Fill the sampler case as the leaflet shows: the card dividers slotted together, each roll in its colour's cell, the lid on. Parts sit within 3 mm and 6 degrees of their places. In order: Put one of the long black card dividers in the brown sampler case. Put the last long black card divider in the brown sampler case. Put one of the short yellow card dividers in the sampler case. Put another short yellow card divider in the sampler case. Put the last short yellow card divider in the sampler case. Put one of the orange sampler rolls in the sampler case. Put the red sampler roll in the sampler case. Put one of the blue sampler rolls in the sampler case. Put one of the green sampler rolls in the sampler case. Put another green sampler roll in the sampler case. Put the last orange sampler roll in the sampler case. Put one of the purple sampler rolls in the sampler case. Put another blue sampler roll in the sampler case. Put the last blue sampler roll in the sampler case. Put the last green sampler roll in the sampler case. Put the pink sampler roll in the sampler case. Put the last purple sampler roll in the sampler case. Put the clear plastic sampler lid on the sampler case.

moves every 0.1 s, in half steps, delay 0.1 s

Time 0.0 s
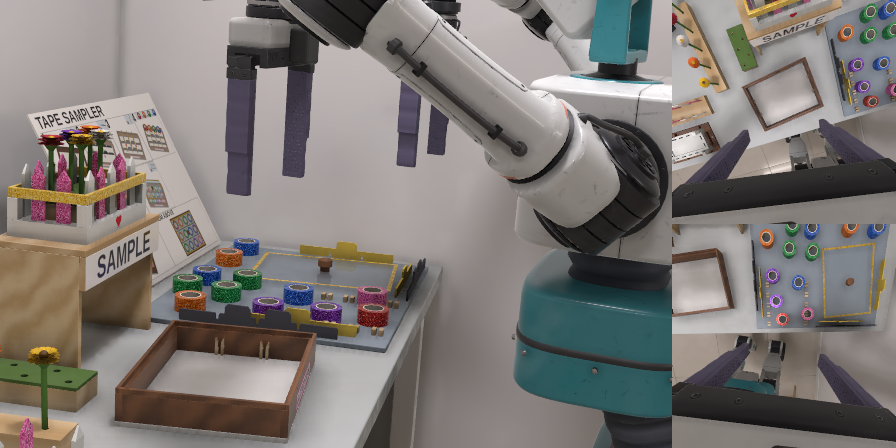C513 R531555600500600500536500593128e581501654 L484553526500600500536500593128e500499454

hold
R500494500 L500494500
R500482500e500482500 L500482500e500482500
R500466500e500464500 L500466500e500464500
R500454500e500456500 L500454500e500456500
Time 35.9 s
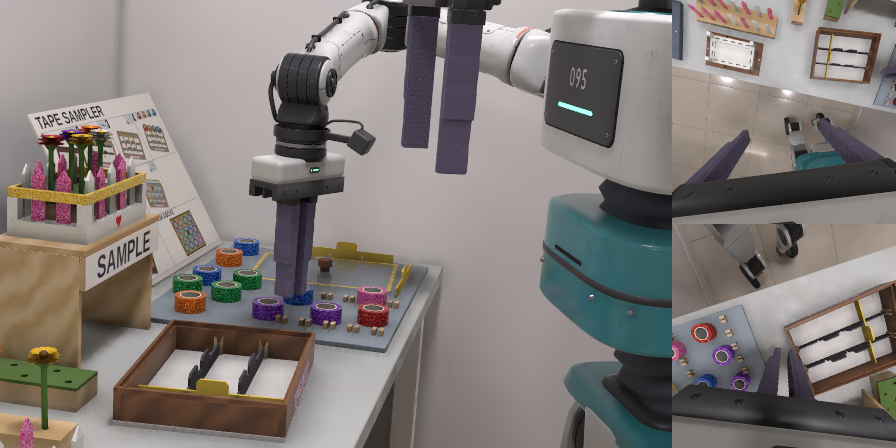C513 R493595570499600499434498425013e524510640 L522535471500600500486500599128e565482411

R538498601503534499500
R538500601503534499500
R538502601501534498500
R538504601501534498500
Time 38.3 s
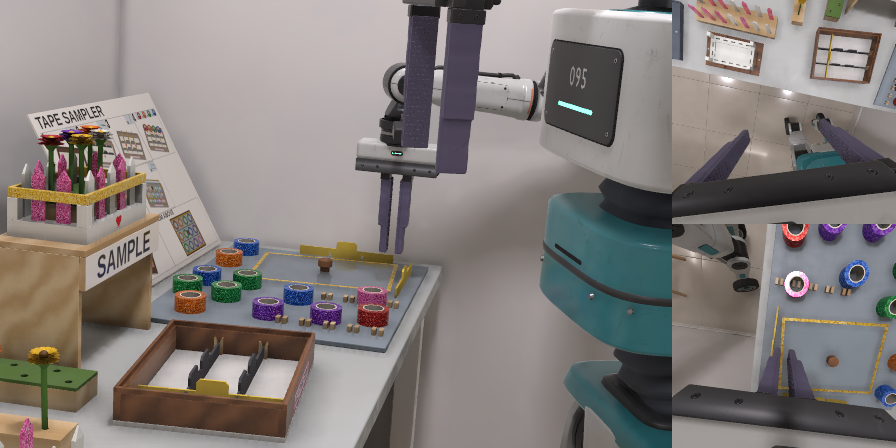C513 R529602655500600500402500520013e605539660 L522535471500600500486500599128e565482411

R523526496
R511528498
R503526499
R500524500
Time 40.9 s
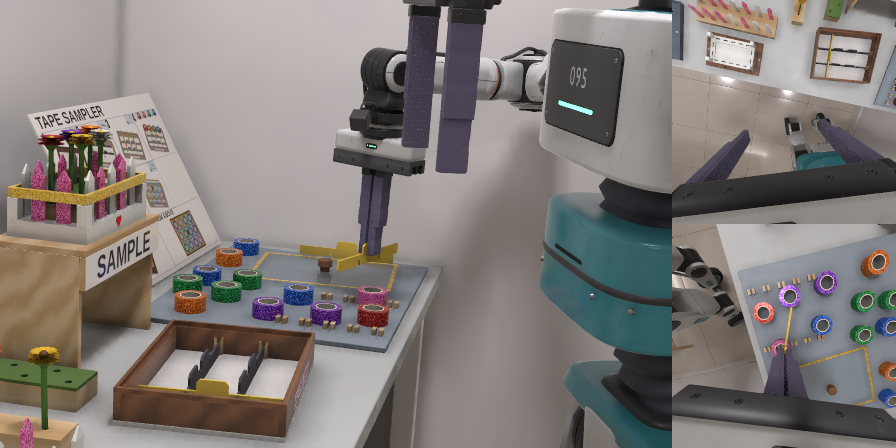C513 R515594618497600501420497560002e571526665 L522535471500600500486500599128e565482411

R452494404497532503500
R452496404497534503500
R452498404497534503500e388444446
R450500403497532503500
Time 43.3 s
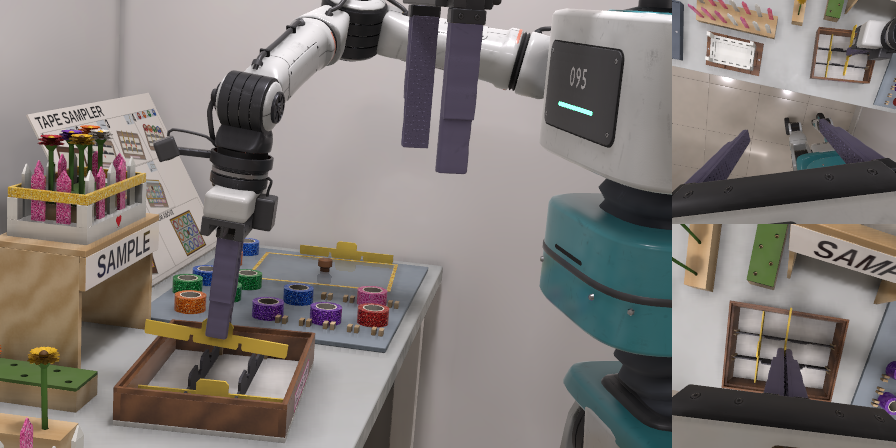C513 R472600532491600501509500600002e504511598 L523535471500600500486500599128e565482411

R506518500
R507512498e500498496
R507508498
R507506498499500497500
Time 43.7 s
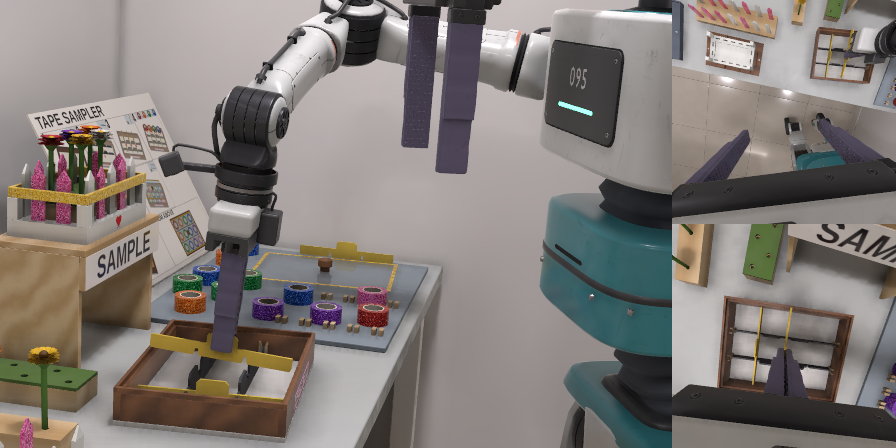C513 R473604532491600501510500600002e504512598 L522535471500600500486500599128e565482411

R506508500500500496500
R502508501500500494500
R500510500499500491500
R500514500499500491500
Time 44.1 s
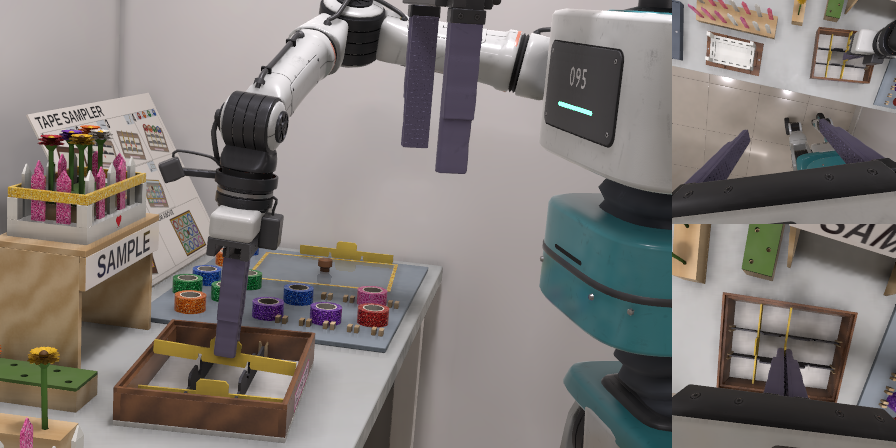C513 R474605532495600501510500600002e504514597 L522535471500600500486500599128e565482411

R500516500498500493500
R500516500500500496500
R498514499
R498514499
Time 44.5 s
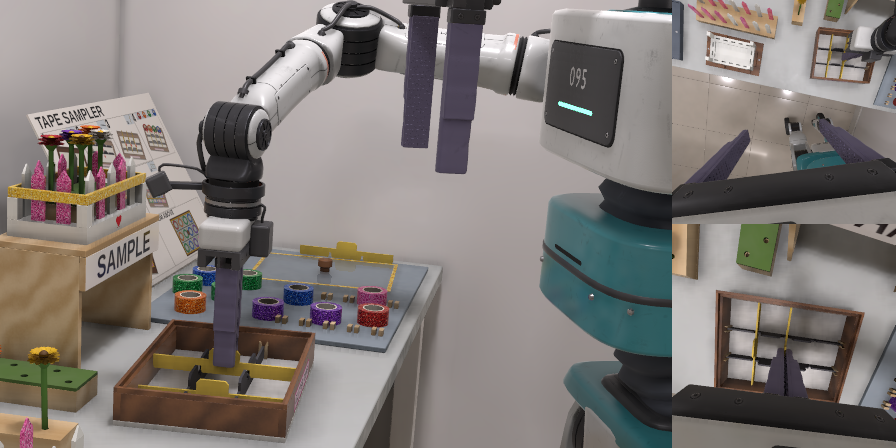C513 R474609532500600500510500600002e503517597 L522535471500600500486500599128e565482411

R498514499
R500512500
R500508500
R500506500
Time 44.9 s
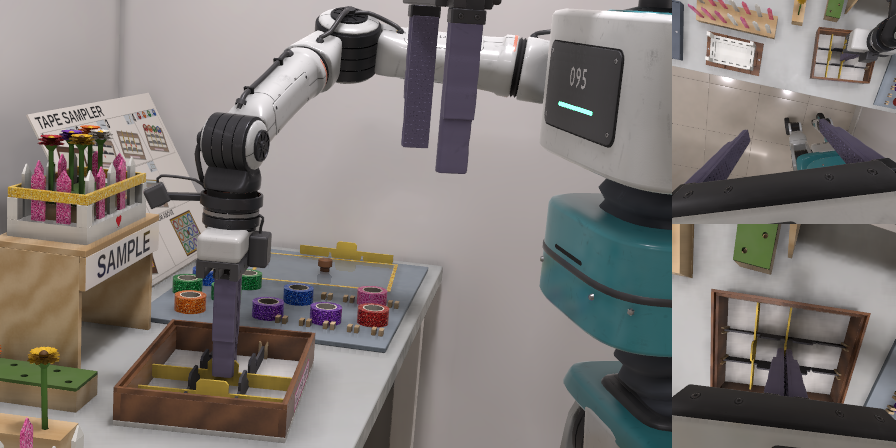C513 R474611532500600500510500600002e503518596 L522535471500600500486500599128e565482411

R497506501
hold
hold
hold
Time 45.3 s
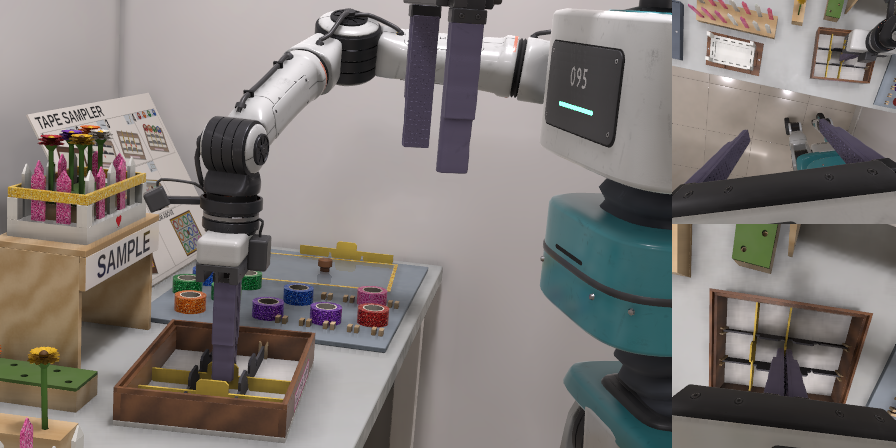C513 R474612532500600500510500600002e503519596 L523535471500600500486500599128e565482411

R499502502500500500511
hold
hold
hold
R500488500
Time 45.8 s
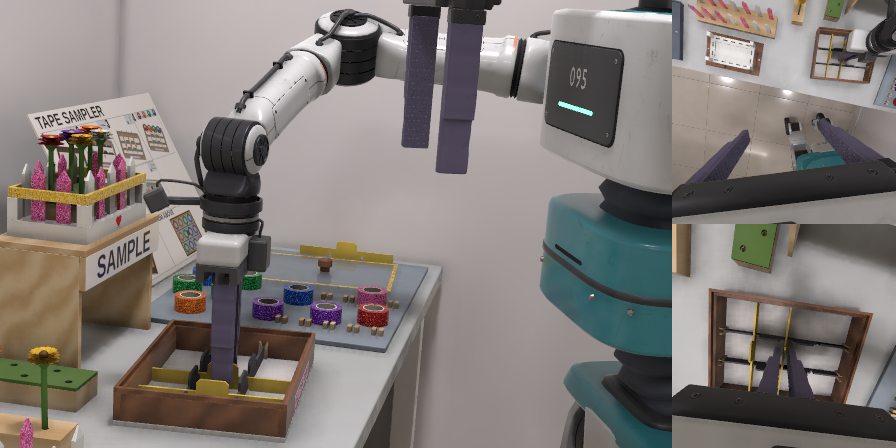C513 R474612532500600500510500600013e503519596 L522535471500600500486500599128e565482411

R500464500
R502446511
R508442535e509462538
R514454563503502499503e515464560
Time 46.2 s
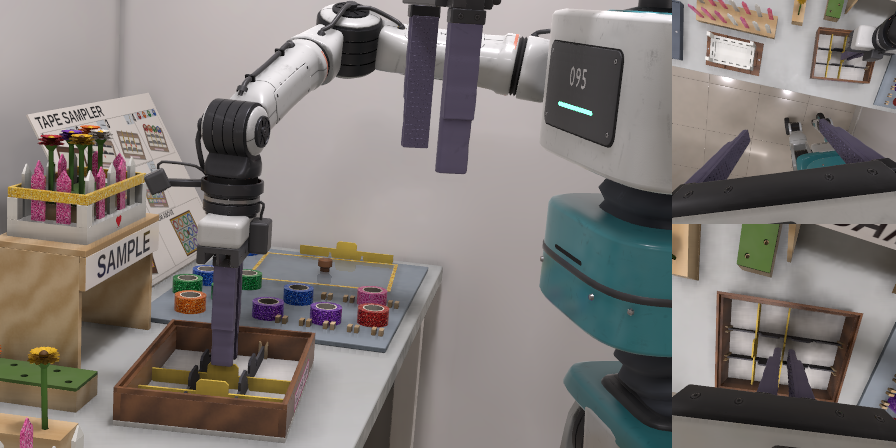C513 R474604534500600500510500600013e504513601 L522535471500600500486500599128e565482411

R518472586e522472575
R522486599503502499500
R523490601503502499500
R524492604503502497500
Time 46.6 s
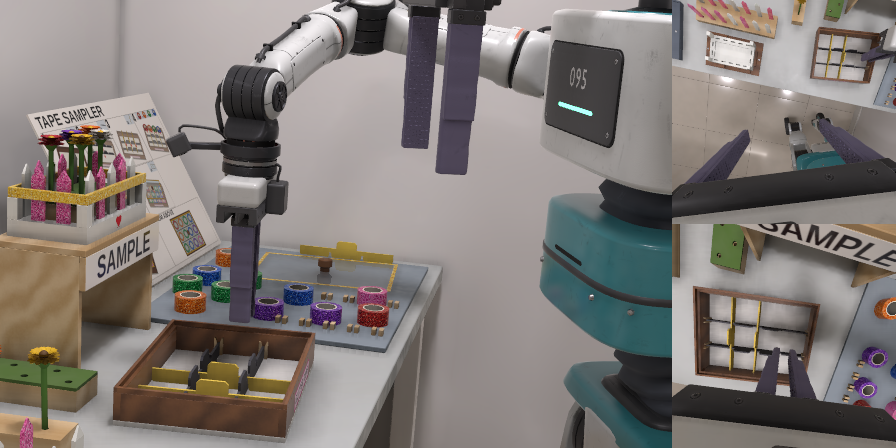C513 R478598553500600501511499599016e511509620 L522535471500600500486500599128e565482411

R524490604503502497500
R523490601503502499500e551494578
R523490601504502500500
R523492601
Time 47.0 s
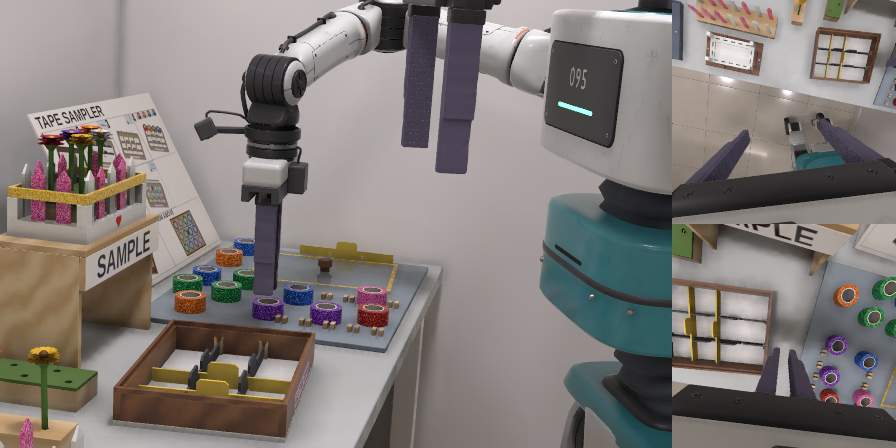C513 R483596575500600503513497599016e522508638 L522535471500600500486500599128e565482411

R522494603503502497500
R522496603505502498500
R523498601504502500500
R523498601503502499500e571518549
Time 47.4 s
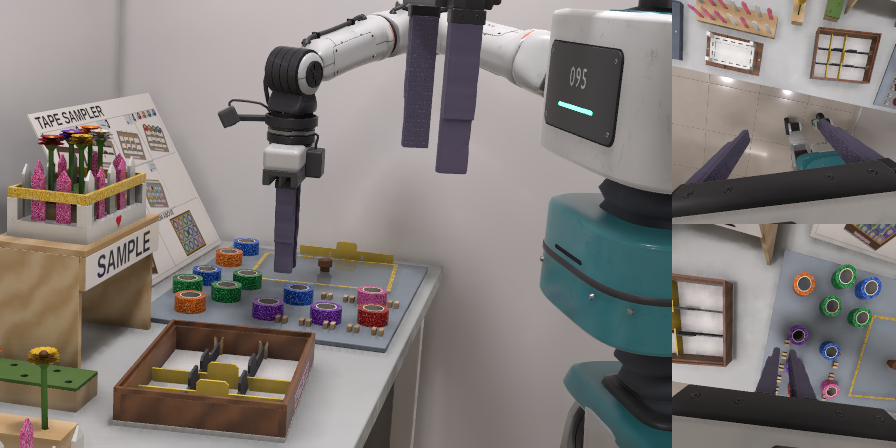C513 R489595598501600505514495599016e538513652 L522535471500600500486500599128e565482411

R522498603503504499500e573518543
R522500603504502500500
R523502601504502500500
R522504603504502500500
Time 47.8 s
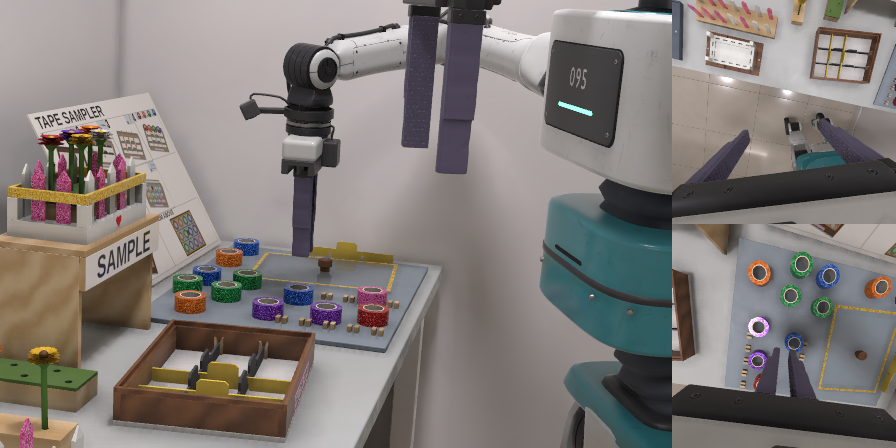C513 R494594620501600506515494599016e555519661 L522535471500600500486500599128e565482411

R522504603504502500500
R520506602504502500500
R521508600504502500500
R522510603504504500500
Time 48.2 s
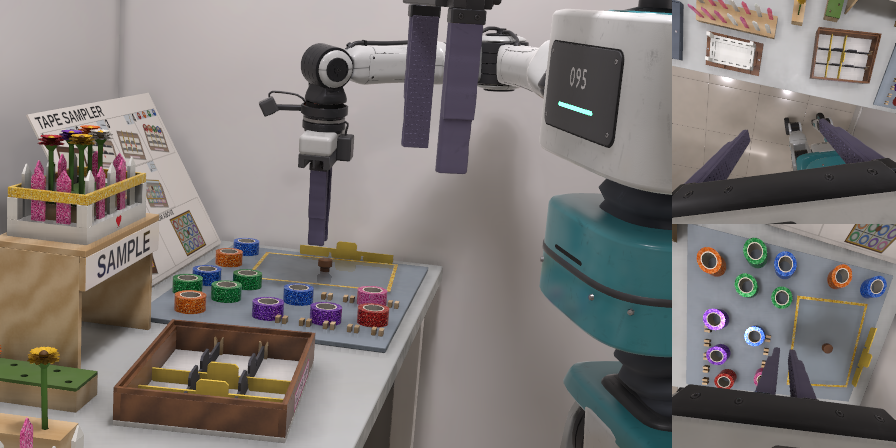C513 R499596643501600508517492598016e569526665 L522535471500600500486500599128e565482411

R522510603
R522508603504502500500e536520501
R523510601505502498500e528518500
R522510599504502500500e526514499
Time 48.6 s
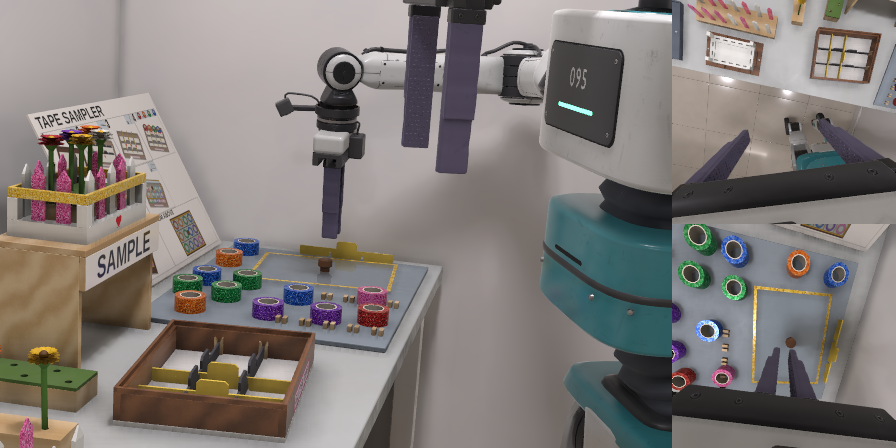C513 R504597665502599510519490598016e578530665 L523535471500600500486500599128e565482411

R519508593504502500500e520512499
R516506579
R511506556
R507502533502502501500
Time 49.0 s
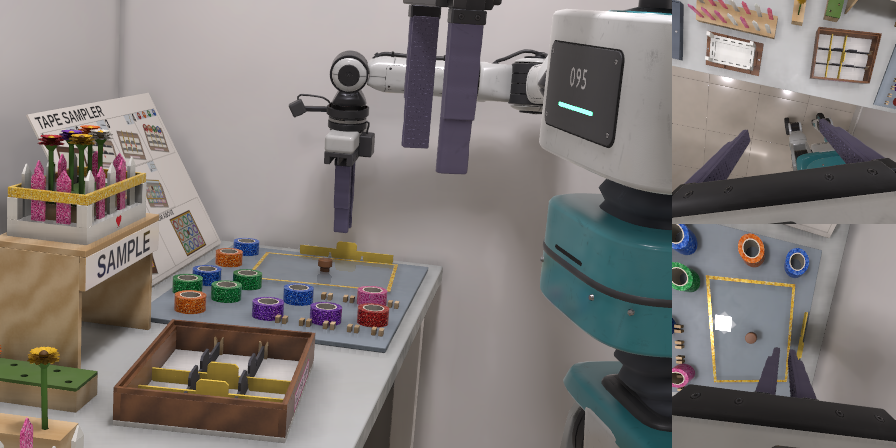C513 R508599684503599511520489597016e581532665 L522535471500600500486500599128e565482411

hold
R501500503
hold
hold
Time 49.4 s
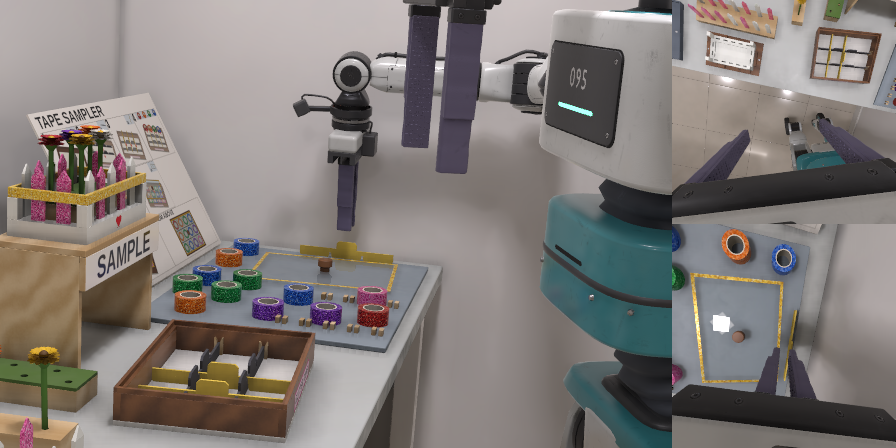C513 R509600686502599512521488597016e581532665 L522535471500600500486500599128e565482411

R502512511
R504522523
R506528524
R504530519
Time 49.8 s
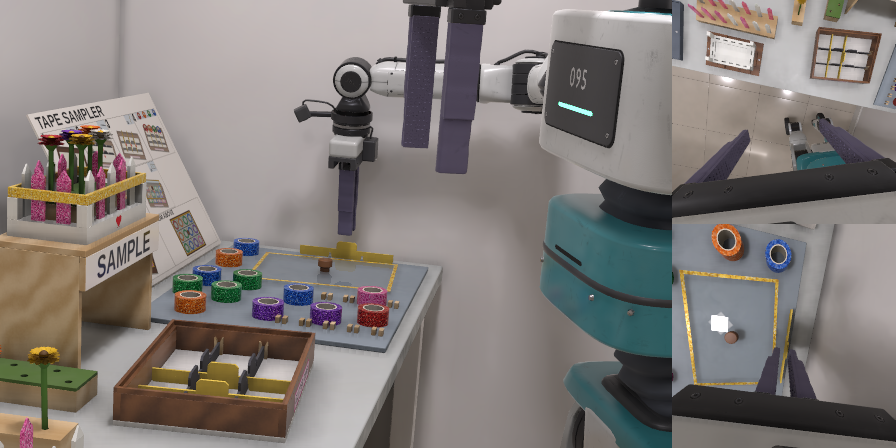C513 R510604690503599512520488597016e581532665 L522535471500600500486500599128e565482411

R503530510502500501500
R501528503
R500524500
R500522500
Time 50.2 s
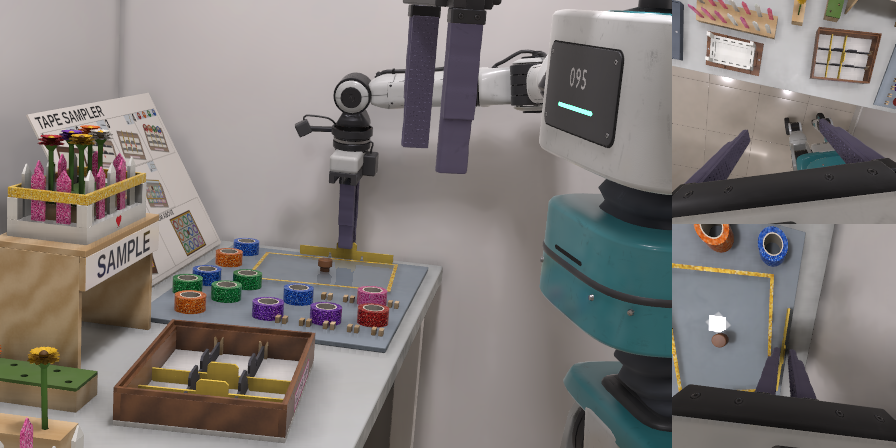C513 R510610691502599513520487597016e580531665 L522535471500600500486500599128e565482411

hold
R500504500
R500500500
R500500500500500500484
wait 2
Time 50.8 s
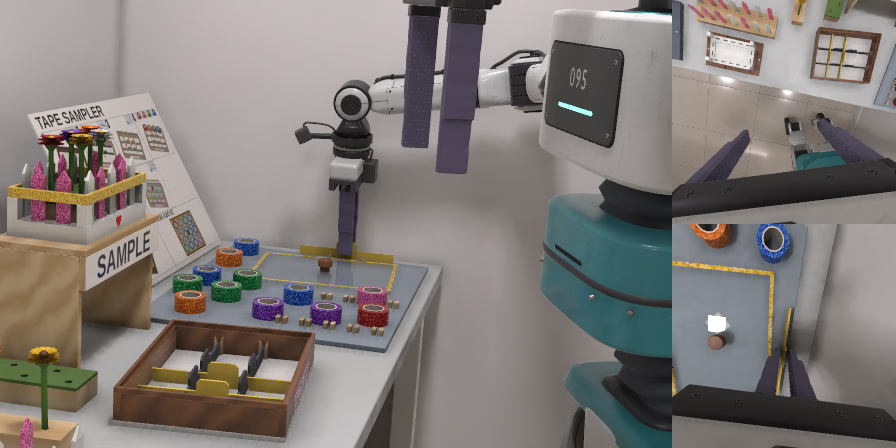C513 R510611691502599513521487597016e580531665 L522535471500600500486500599128e565482411

hold
hold
hold
R500488500
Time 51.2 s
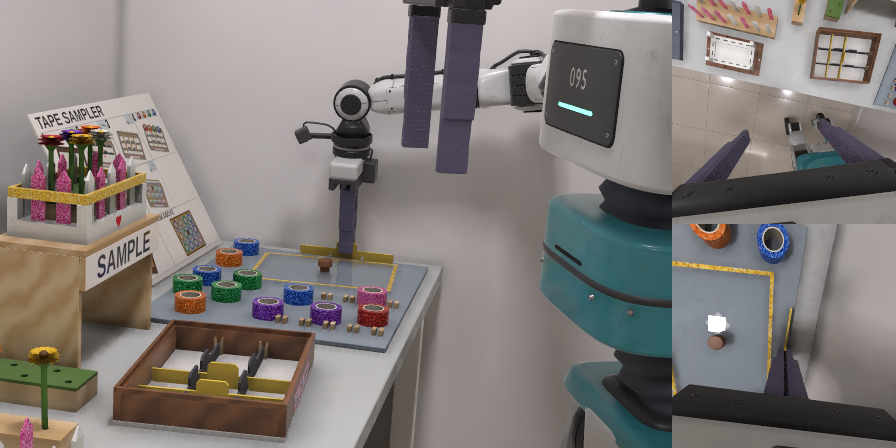C513 R510611691502599513521487597002e580531665 L522535471500600500486500599128e565482411

R500464500
R498446489e507510498
R493438467
R485450440498498499500
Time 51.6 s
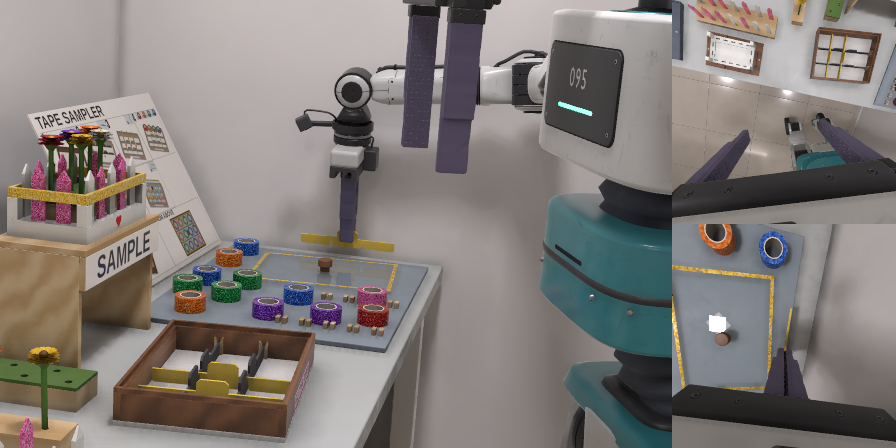C513 R509603690502599513521487597002e582532665 L523535471500600500486500599128e565482411

R478472414
R475486400497498501500
R474490396497496503500
R474490396495496502500
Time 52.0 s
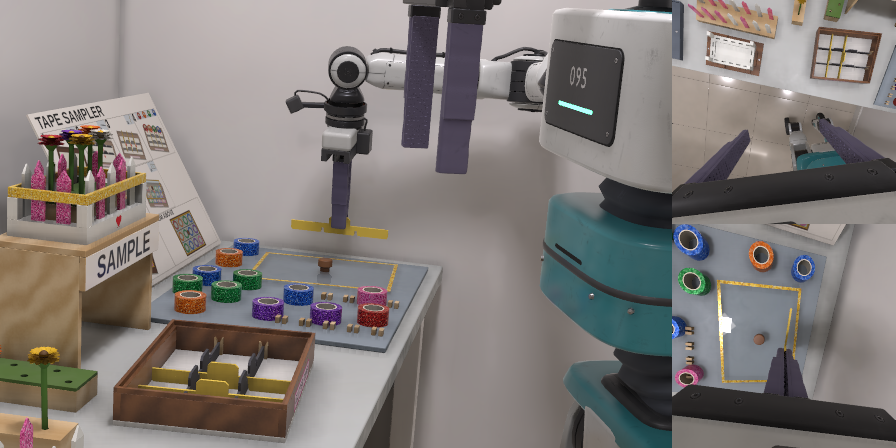C513 R505597671501599512519488597002e578530665 L522535471500600500486500599128e565482411

R472490395495498502500
R472492395495498502500
R474492396
R474494396496498500500
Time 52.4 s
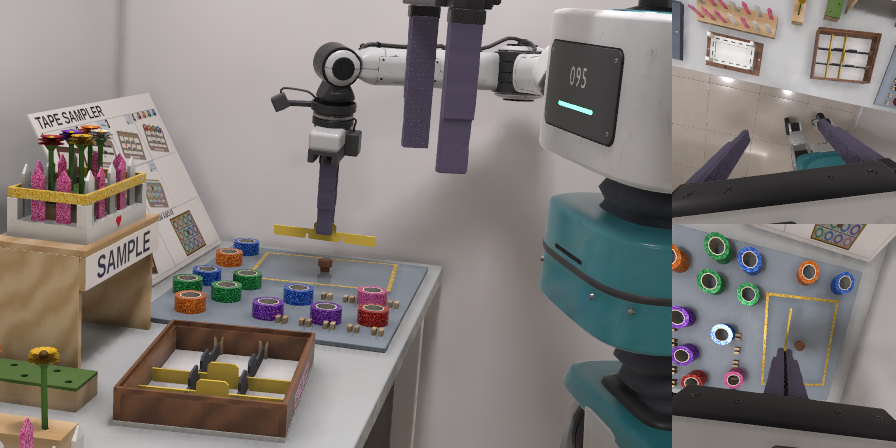C513 R499595648499599510517490598002e569525665 L522535471500600500486500599128e565482411

R472496397495498502500
R473496397495498502500
R474498396497496503500e432464476
R474500396497496503500e426460469
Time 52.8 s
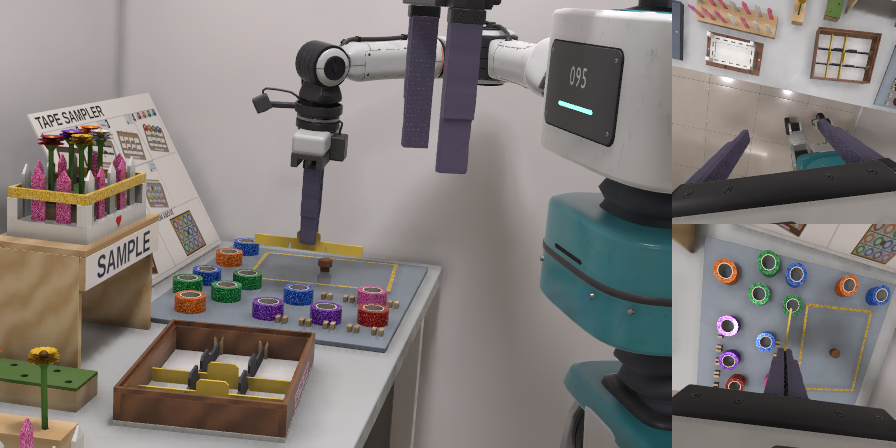C513 R493594625498600508516493598002e554518661 L522535471500600500486500599128e565482411

R472500397497498503500
R473504397495498502500
R473506397
R474506396497498503500
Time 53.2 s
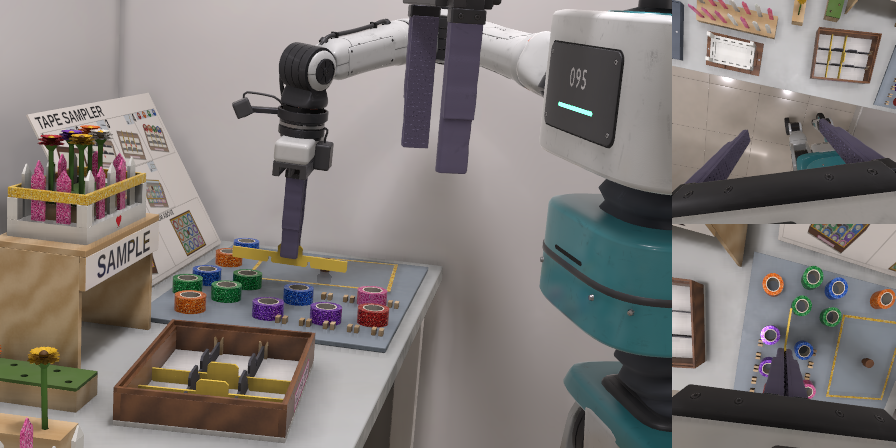C513 R487594603496600506514494599002e537512651 L522535471500600500486500599128e565482411

R472508395497496503500e427478435
R472510397497496503500e431482430
R473512397497498503500e438488429
R473512397497498503500
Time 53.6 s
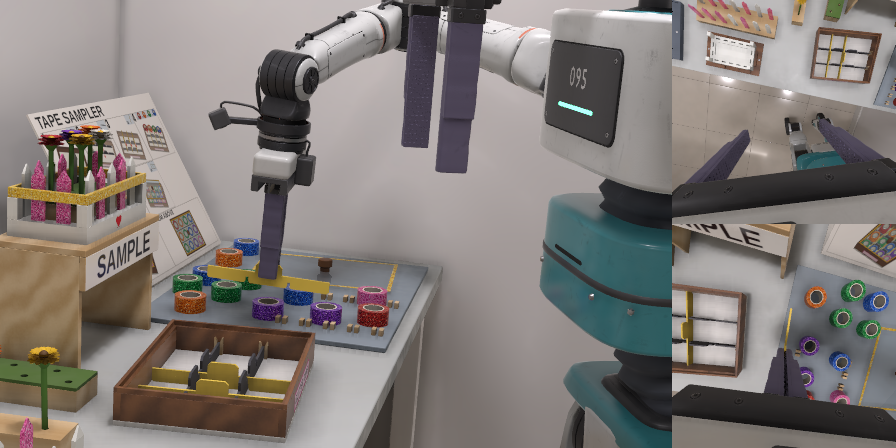C513 R481596580495600505512496599002e521508635 L522535471500600500486500599128e565482411

R473510397495498502500
R475510400495498502500
R475510404496496505500
R480510419e470504433
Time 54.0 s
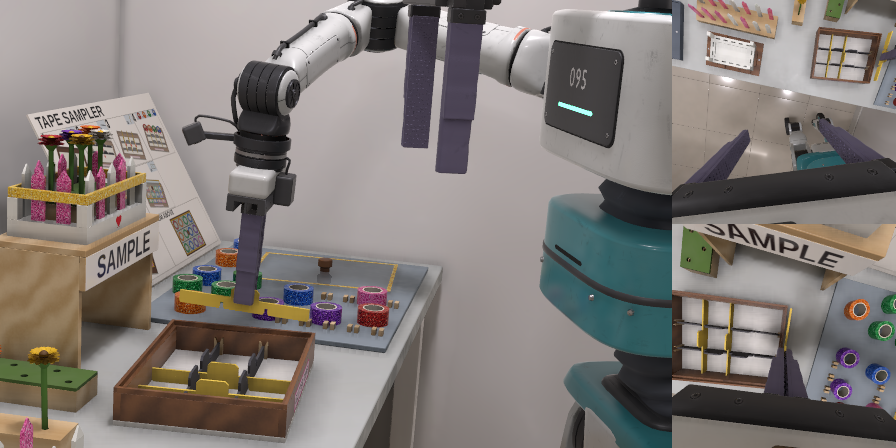C513 R475599558493600503511498599002e510509618 L522535471500600500486500599128e565482411

R486506443e481500450
R491504469
R496502488
R499500497
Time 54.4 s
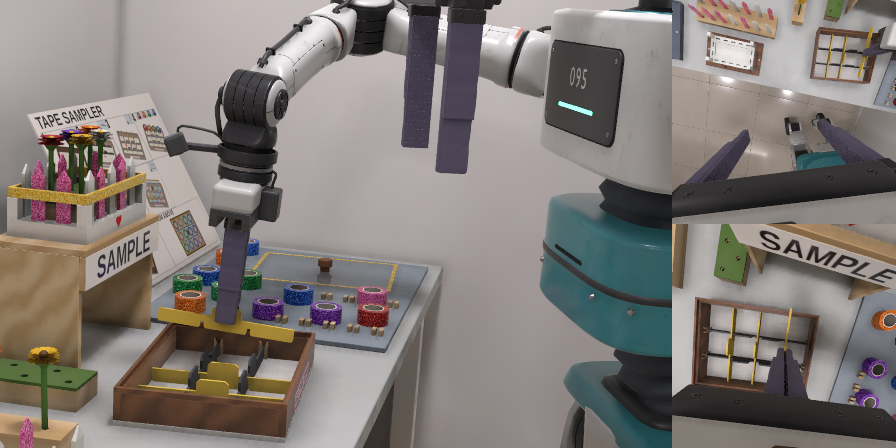C513 R472600547492600502510499600002e507510610 L522535471500600500486500599128e565482411

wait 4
R499500502
hold
hold
hold
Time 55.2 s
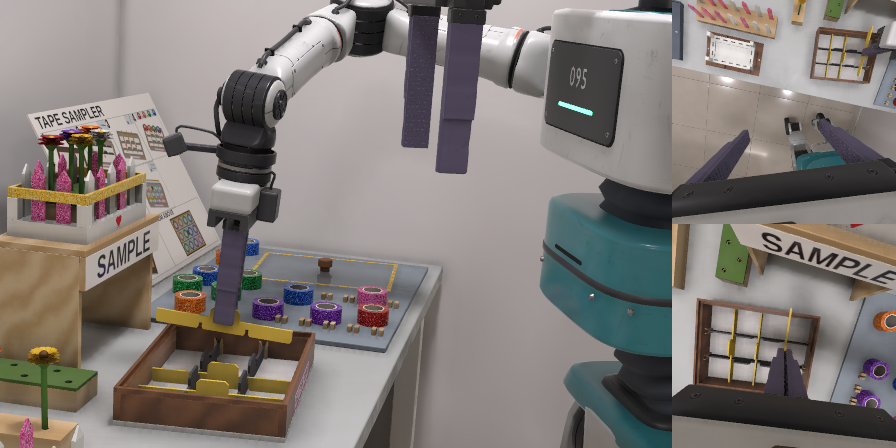C513 R472600547492600502510499600002e507510611 L522535471500600500486500599128e565482411

R507504498
R511510498497500501500
R511516498
R509516499
R509512499
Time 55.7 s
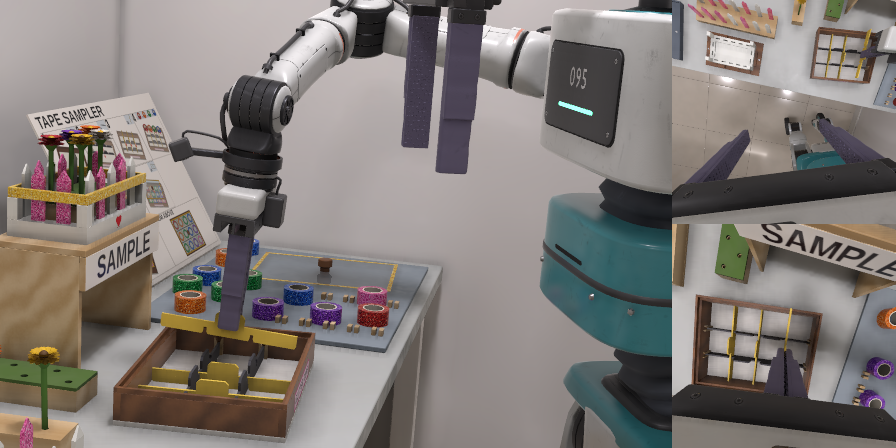C513 R474602546491600501510500600002e507511612 L523535471500600500486500599128e565482411

R509508499
R506506500501498498500
R504508501500498496500
R503510499498500493500
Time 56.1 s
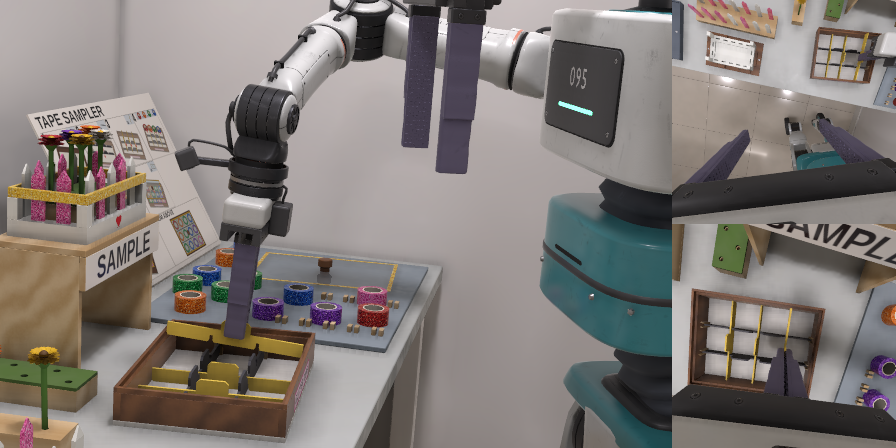C513 R475604546492600501509500600002e507512612 L522535471500600500486500599128e565482411

R503512499499500491500
R503512499499500491500
R500514500500500494500
R500518500500500496500
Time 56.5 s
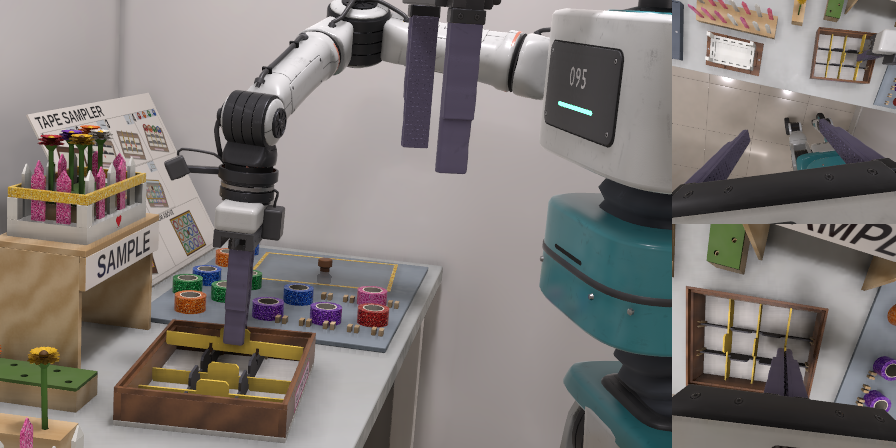C513 R475606546498600500509500600002e506515611 L522535471500600500486500599128e565482411

R500518500
R499514502
R497512501
R498512499500500500500
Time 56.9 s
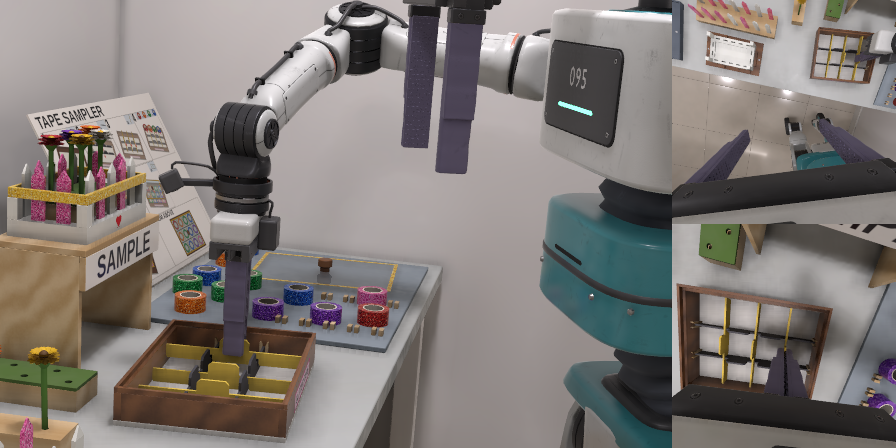C513 R475610546499600500509500600002e506517610 L522535471500600500486500599128e565482411

R500510500
R500506500
R500504500
hold
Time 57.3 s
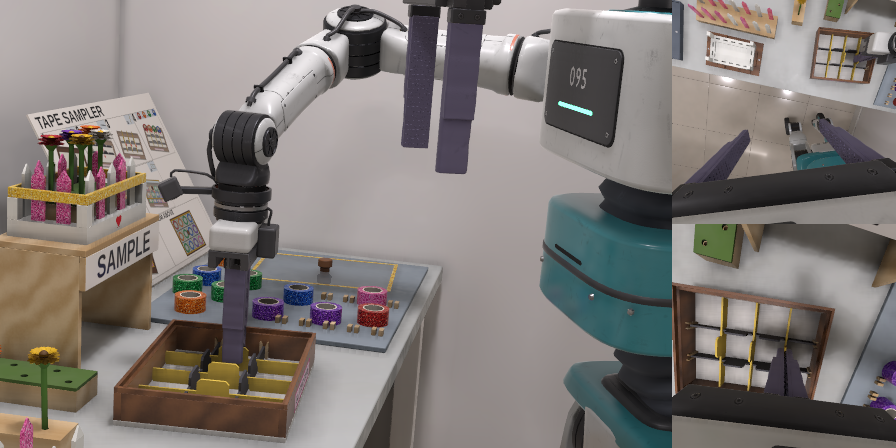C513 R475612546499600500509500600002e506518610 L522535471500600500486500599128e565482411

R500502500
hold
hold
R500502500500500500511
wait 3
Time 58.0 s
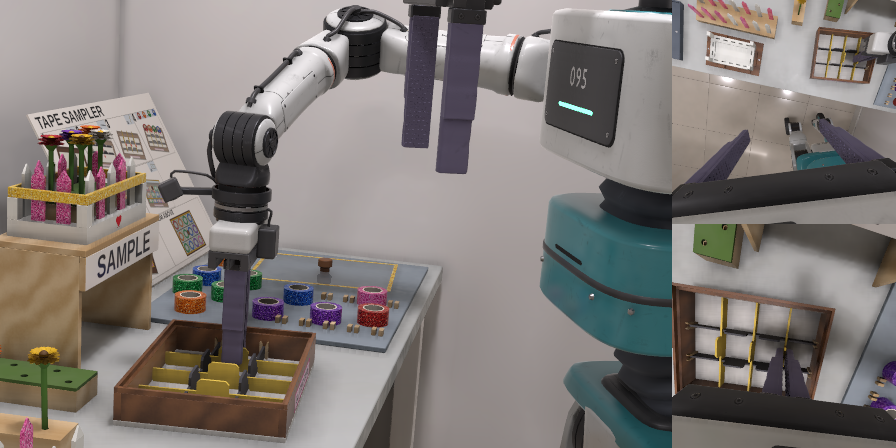C513 R475612546500600500509500600013e506518610 L522535471500600500486500599128e565482411

R500488500
R500468500e502478501
R496450509500498500500
R489442528500494500500
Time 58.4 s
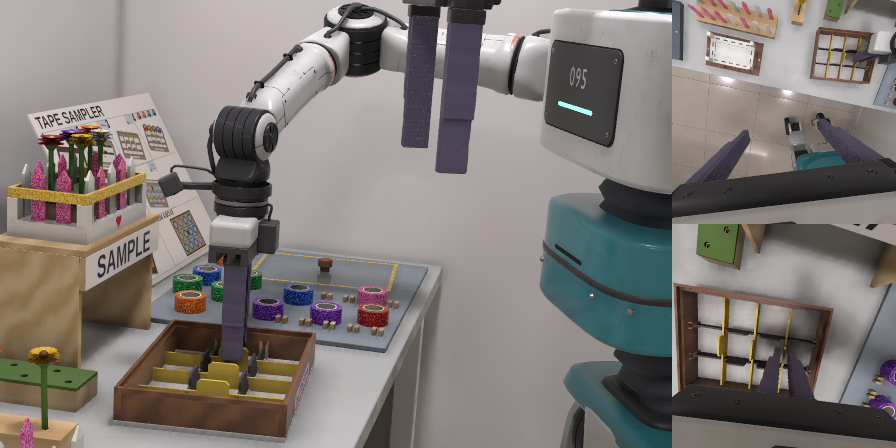C513 R475608547499600500509500600013e507514611 L522535471500600500486500599128e565482411

R480450550501486498500
R471470575501480498500
R466486588500478500540e524498554
R466492592500476500540e527498553
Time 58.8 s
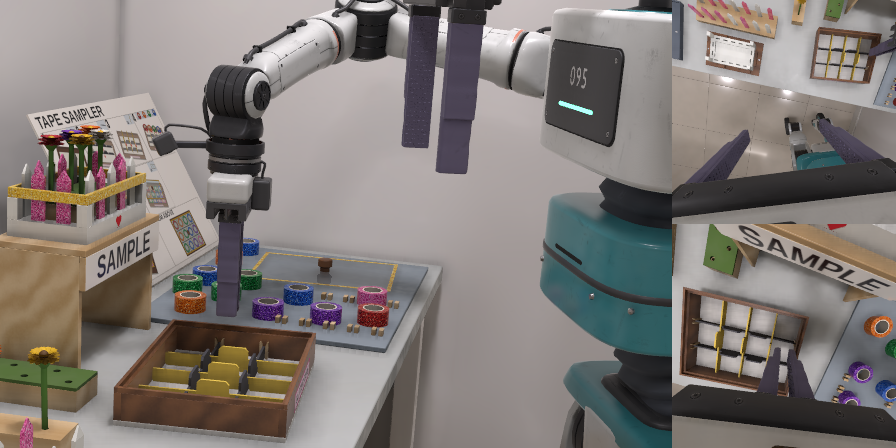C513 R470599559500600500498500600013e511512622 L522535471500600500486500599128e565482411

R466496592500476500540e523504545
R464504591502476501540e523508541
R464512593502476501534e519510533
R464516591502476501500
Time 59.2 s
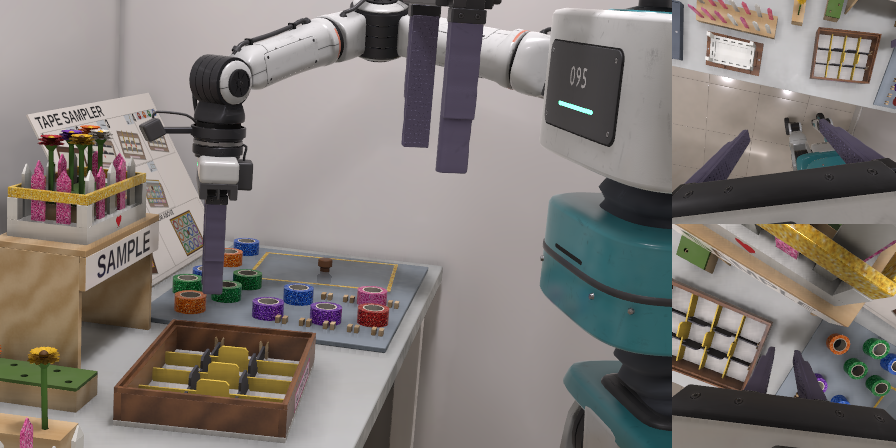C513 R463599579500600499479501598053e516513631 L523535471500600500486500599128e565482411

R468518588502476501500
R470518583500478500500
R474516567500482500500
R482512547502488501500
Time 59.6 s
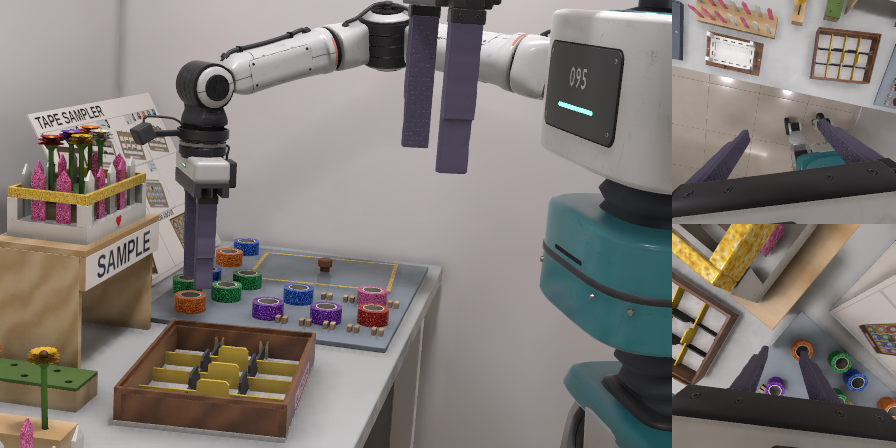C513 R456602598500600499463501593057e519517635 L522535471500600500486500599128e565482411

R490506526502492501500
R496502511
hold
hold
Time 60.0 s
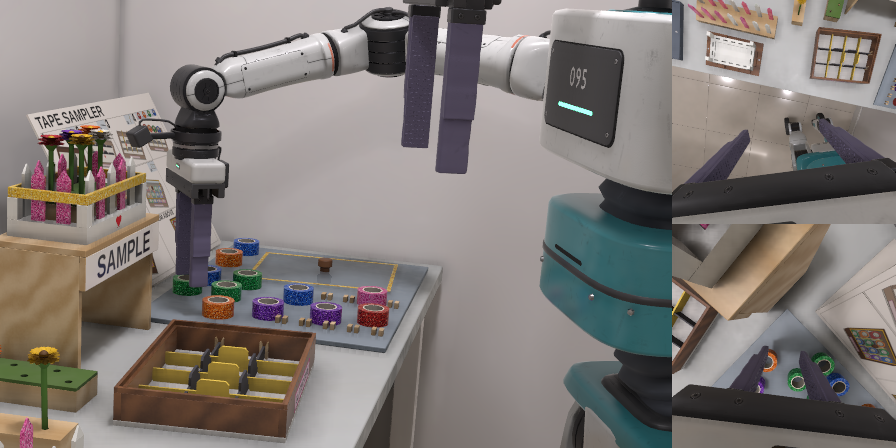C513 R454604603500600500458501591057e519518636 L522535471500600500486500599128e565482411

hold
R516502493499490502500
R534504485501480503500
R543506482502474501500e518492520
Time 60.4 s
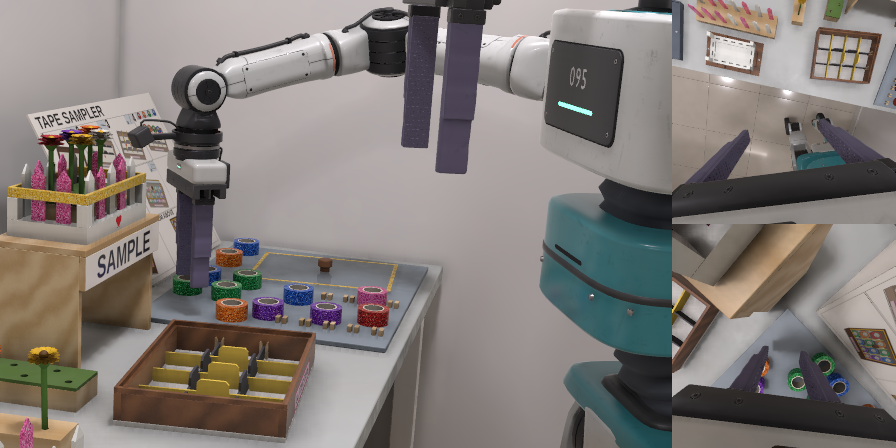C513 R456604602500600500454500589057e521518638 L522535471500600500486500599128e565482411

R546508481500472500500e515490517
R539512483500478500500e512496513
R528518489501484498500e509506510
R513522494e503508503
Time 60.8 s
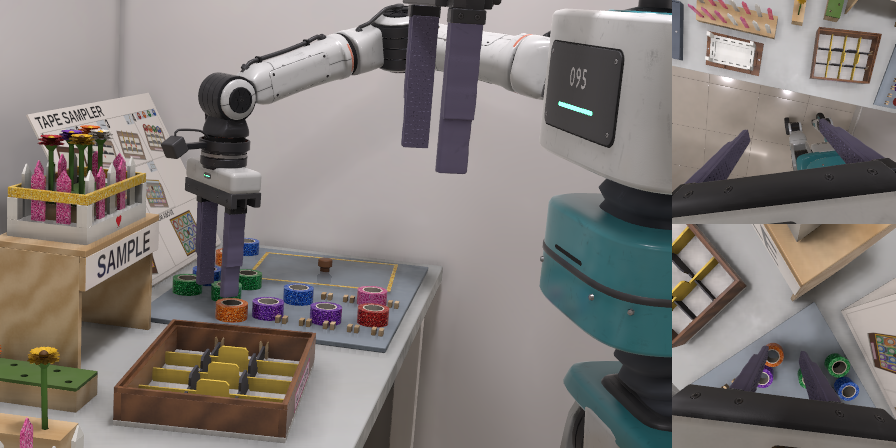C513 R465606599499600501439499579057e524517641 L523535471500600500486500599128e565482411

R505522498
R500514500500500500500
hold
hold
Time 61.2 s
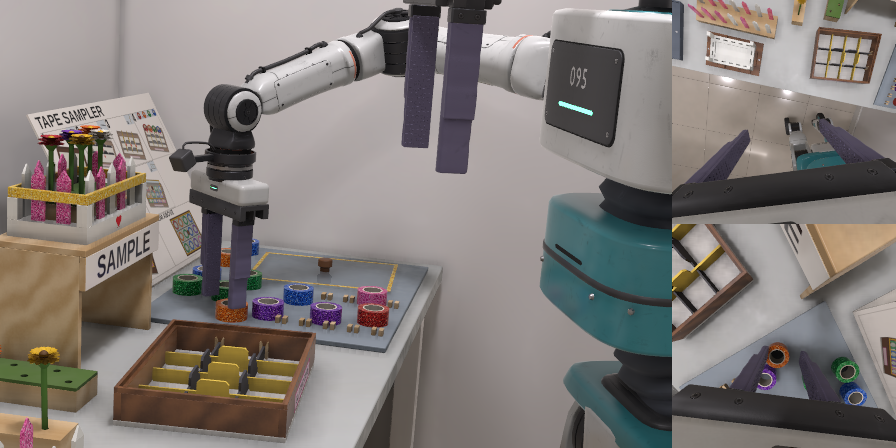C513 R466609598499600500437499577057e524518641 L523535471500600500486500599128e565482411

R500506500500500500480
hold
hold
hold
hold
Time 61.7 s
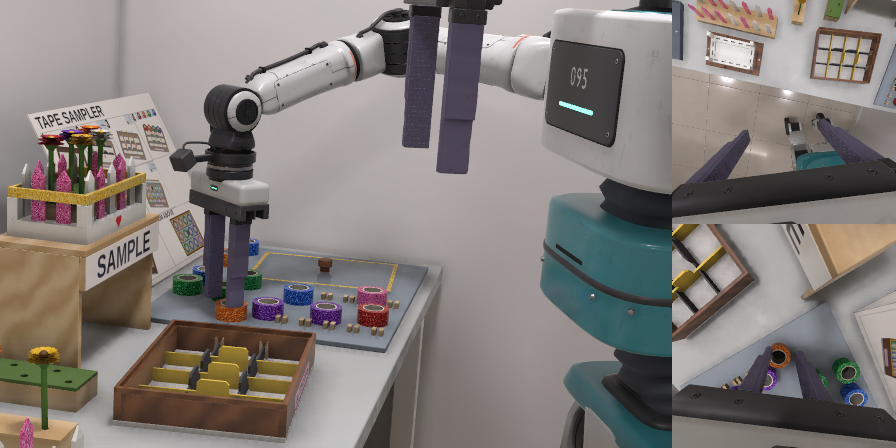C513 R466609598500600500436500577037e523518641 L523535471500600500486500599128e565482411

hold
R499502502
R499484502
R498460499
R498440484500506500500
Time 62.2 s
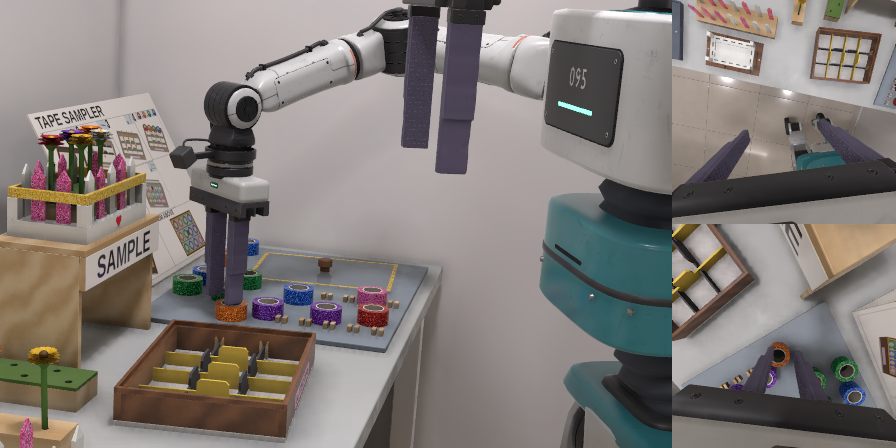C513 R466605598499600500437500577037e524517641 L522535471500600500486500599128e565482411

R497438464500512500500
R493456435500520500500
R491476413500526500500e460482448
R491488402500530500500e454482435
